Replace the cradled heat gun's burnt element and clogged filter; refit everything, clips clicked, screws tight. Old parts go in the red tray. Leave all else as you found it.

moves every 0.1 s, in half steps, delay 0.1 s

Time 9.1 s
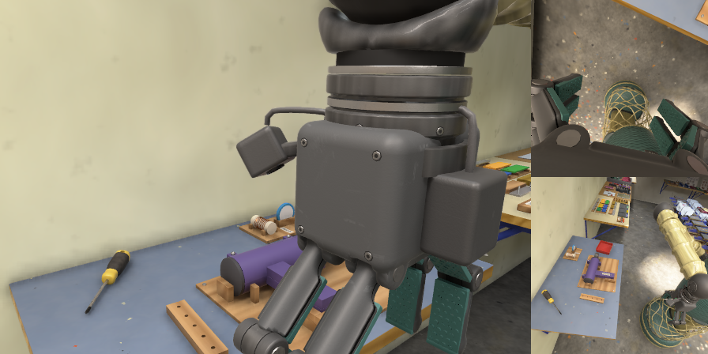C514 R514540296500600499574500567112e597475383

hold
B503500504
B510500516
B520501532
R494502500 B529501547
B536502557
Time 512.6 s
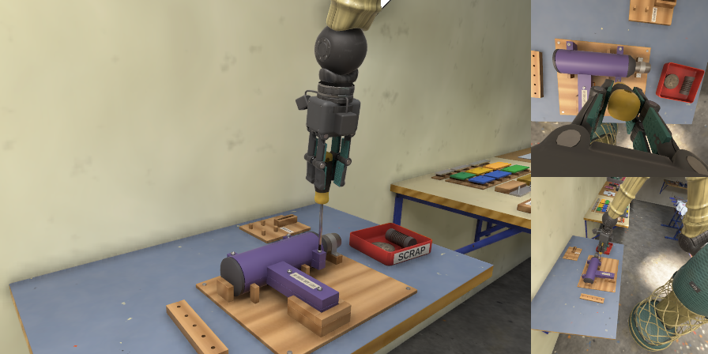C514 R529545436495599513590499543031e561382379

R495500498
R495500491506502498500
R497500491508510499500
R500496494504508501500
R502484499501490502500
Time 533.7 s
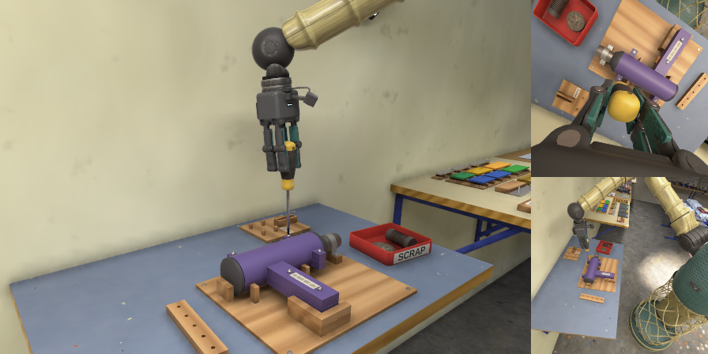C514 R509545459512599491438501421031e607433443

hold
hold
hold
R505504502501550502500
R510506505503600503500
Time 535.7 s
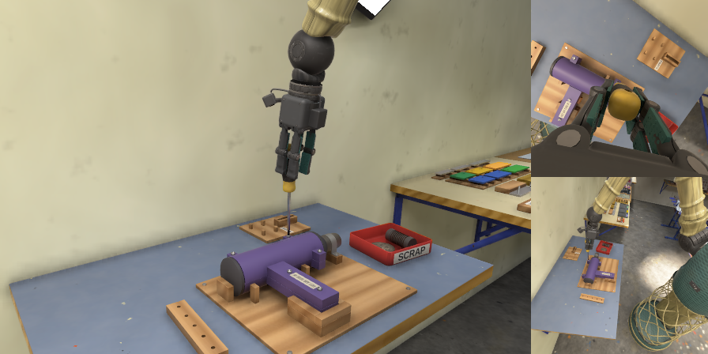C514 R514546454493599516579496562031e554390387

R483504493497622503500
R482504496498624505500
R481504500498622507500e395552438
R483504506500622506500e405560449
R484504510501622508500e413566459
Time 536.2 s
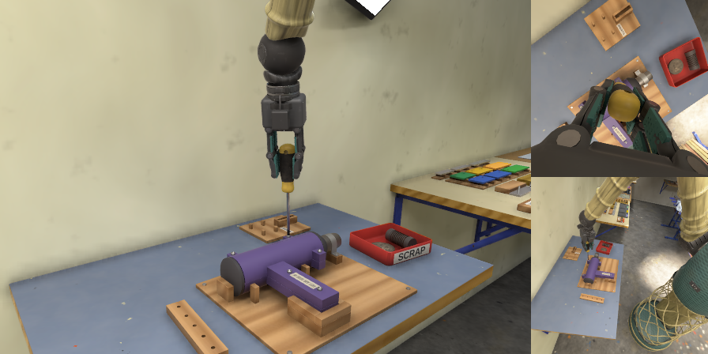C514 R510546454511598514590496456031e521402365

R490504512503622508500e420570467
R492504513506620506500e430570476
R497504516506620504500
R499506515505620502500
R505506513505620502500
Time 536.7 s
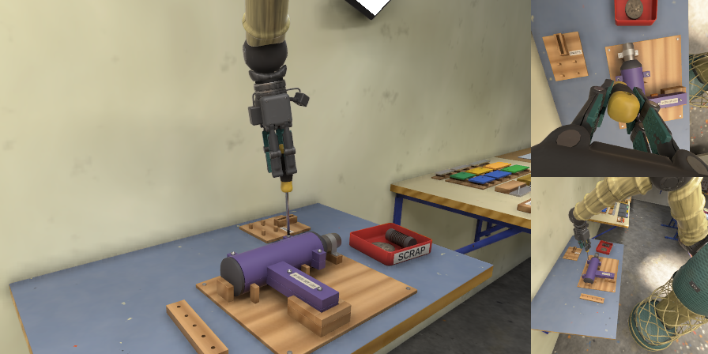C514 R508546457515599499499499400031e504420361

R506506511504612501500
R505506507502572499500
hold
R501506497
R501506497500500500500
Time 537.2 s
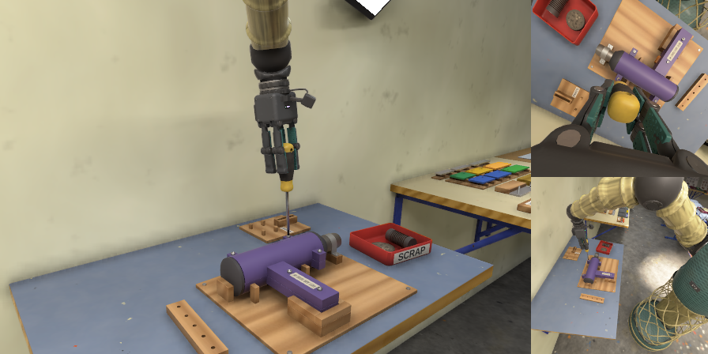C514 R508546460512599492438501422031e500426361

R501504497
R501494497501500502500
R501486497501492504500
R497484492501452502500
R498490488499408498500e522462490
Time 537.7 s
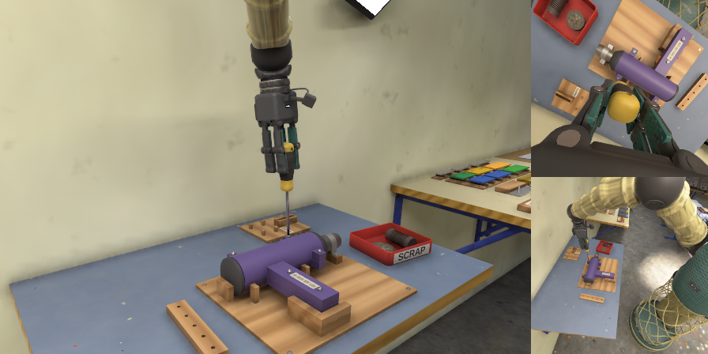C514 R508544460511599493443501418031e502423360

R496496484499386496500e531454491
R498498484499384496500e542446498
R502498487497386499500e552438509
R506496487497386499500e564434519
R509498488497384499500e577430532
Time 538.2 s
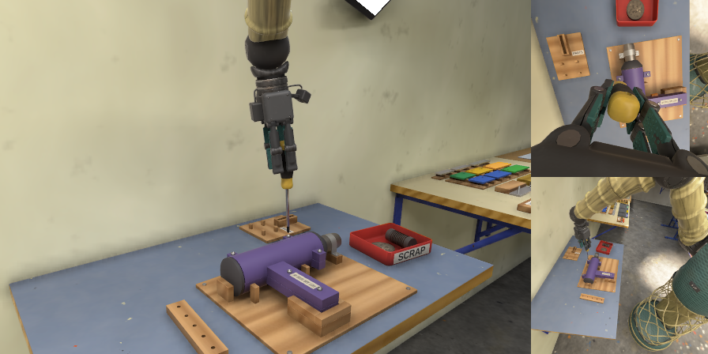C514 R508544456513599506541500409031e514408361

R510498488499384496500e588432543
R512498492499384496500e599436556
R513498495497386499500e607444568
R514498497497386499500e615454578
R515498499497384499500
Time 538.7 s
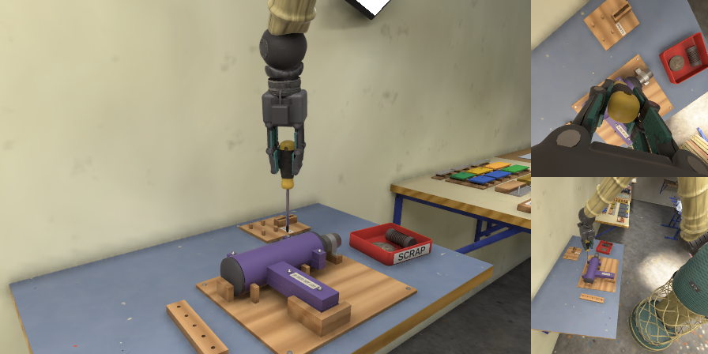C514 R511544454503599514600498494031e541392377

R514498503499384498500
R513498506499384496500
R512498509499386496500
R508498512499386498500
R507500513497386499500
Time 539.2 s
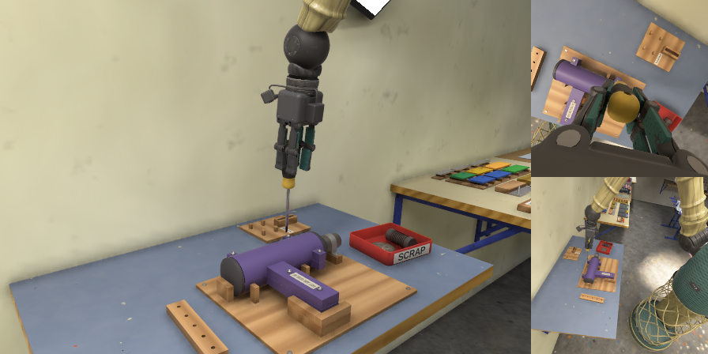C514 R514544455491599509553497585031e574390401

R505500513499386498500
R500500513499384498500
R496498512499384498500
R493498511499386498500
R491500510499386498500
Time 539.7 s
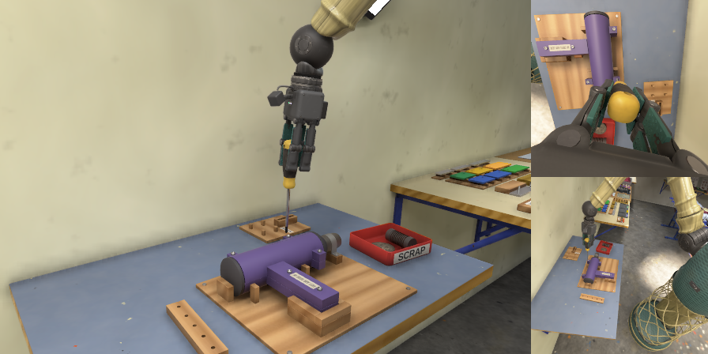C514 R514543459490599496450498587031e602406425

R488500508499384498500
R487500505499384498500
R485498501499384498500e517570547
R487498498499386498500e505560538
R485498495499386498500e496548529
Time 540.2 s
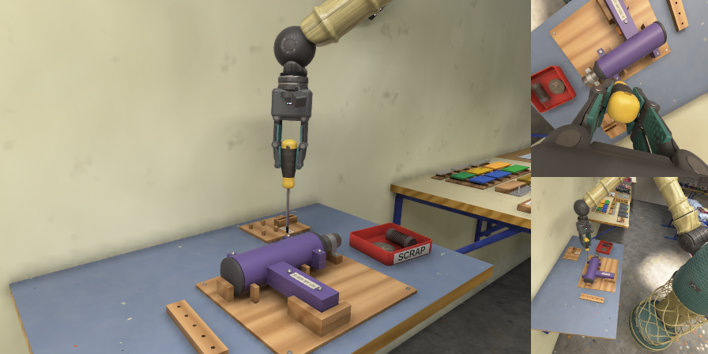C514 R511543461501599489400500497031e610425438

R487500492499388498500e488538521
R490500491499404498500e488528515
R493498492499428498500e493518511
R498500494500460500500
R499506498
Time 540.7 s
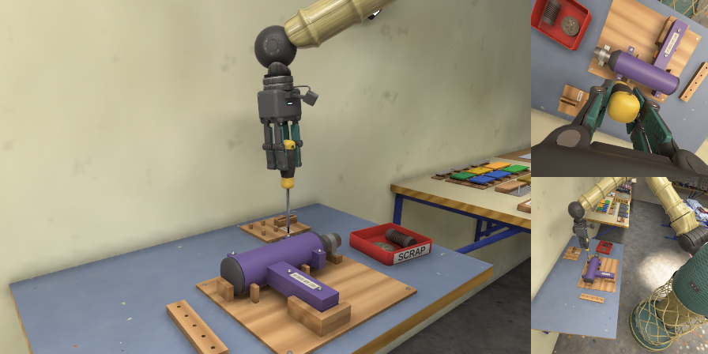C514 R509543460511599493436501423031e608432442

R501510497
R499510498
R499508498
hold
hold
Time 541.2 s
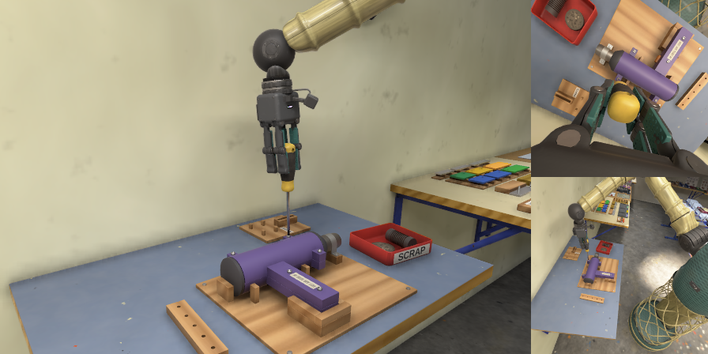C514 R509545459511599492438501422031e607432443

R505504502501550502500
R510506505501600502500
R513506502501620504500e512468481
R515506499503622503500e510460475
R513506495501622502500e502452470
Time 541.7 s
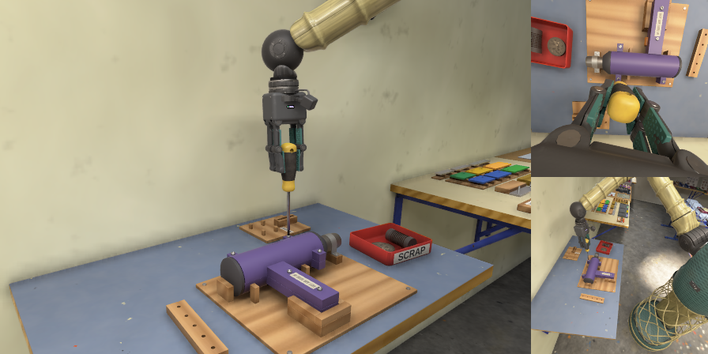C514 R511545460503599489402500479031e610425438

R513506493499622503500e488442462
R511506490499622503500e474432452
R508506487499622504500e456426443
R505506483499622503500e436422434
R503506484499624503500e415424424
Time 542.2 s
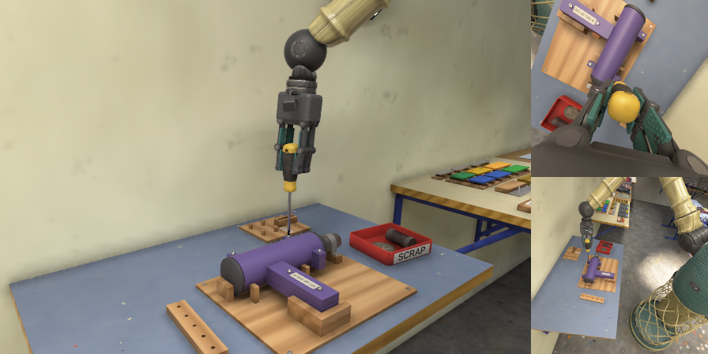C514 R515546458490599495438498578032e600406424

R500506483499622503500
R498506484499622503500
R494504483499624503500
R492504484496624501500
R488504485496622501500
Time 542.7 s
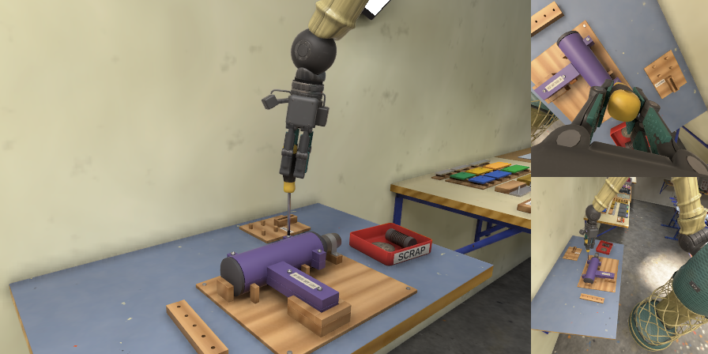C514 R514546455489599510544496589031e569391399

R486504486496622501500
R483504489497622503500
R482504492495618504500
R500498500500496500500
hold
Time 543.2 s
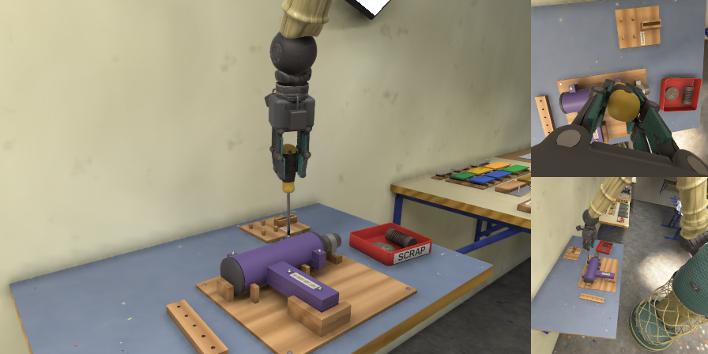C514 R511546453504599516599494512031e542392379

R512498504
hold
R495500498
hold
R501492496503498503500
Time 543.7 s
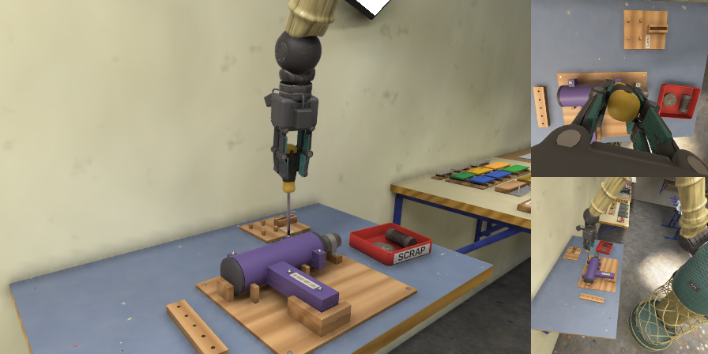C514 R512546454500599516594495535031e547391382

R506478498502498506500
R497452516488484502500
R482424532473462490500
R472426527473450489500
R467442508485448493500
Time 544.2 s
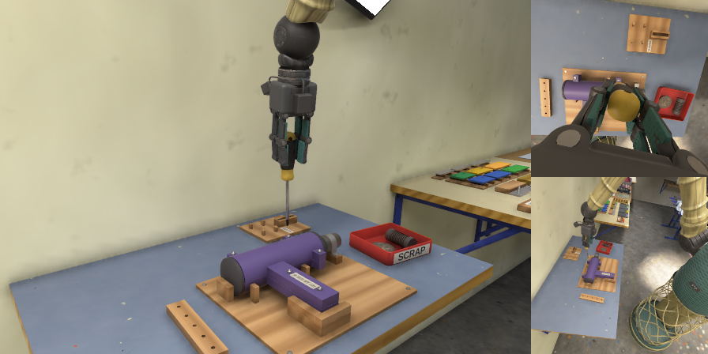C514 R510535457500600505586498552031e560389391

R460460484495446498500
R452470466497446499500
R441484460496446499500
R433496460494446500500
R429504462492448503500
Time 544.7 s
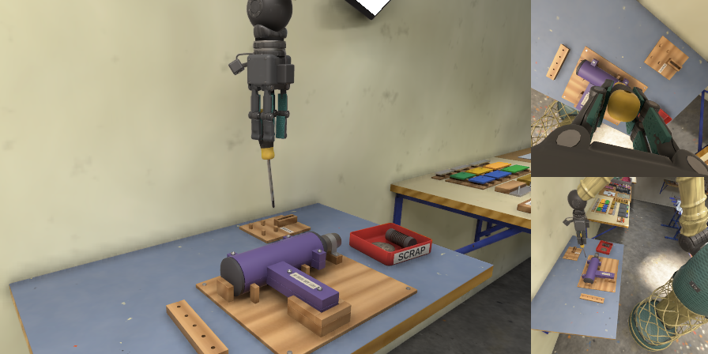C514 R497527451502600499550500587031e564390394

R426504459492448503500
R420500450492448503500
R415498446493448505500
R410502445491448505500
R411504447491446505500
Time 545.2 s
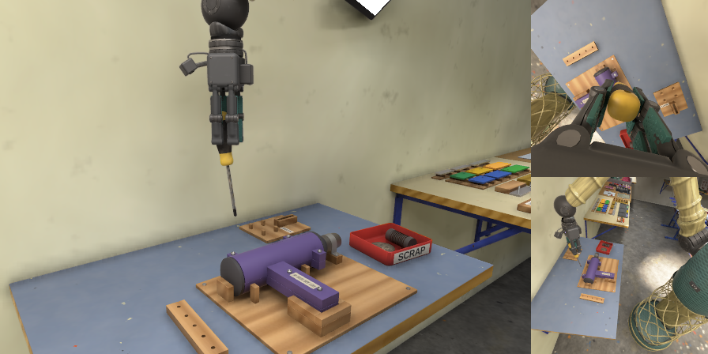C514 R476528439502600492503508600031e559397401

R411504447492448507500
R412502444492448507500
R414500444492448507500
R415500448493448509500
R416502449491448510500
